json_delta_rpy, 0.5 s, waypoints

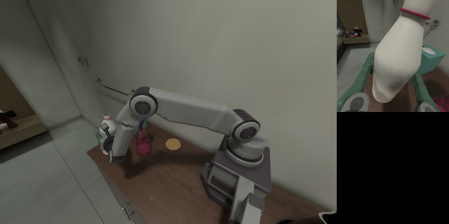R 556 221 176, 92 -31 -23, -35 -92 -18, 78. Camera 53 388 569, 51 -69 -52, -80 -59 0

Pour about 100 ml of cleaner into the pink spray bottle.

{"arm": {"position": {"x": -22.4, "y": -3.2, "z": 53.9}, "rotation": {"roll": 19.6, "pitch": -8.0, "yaw": -5.4}, "grip": 0.69}}
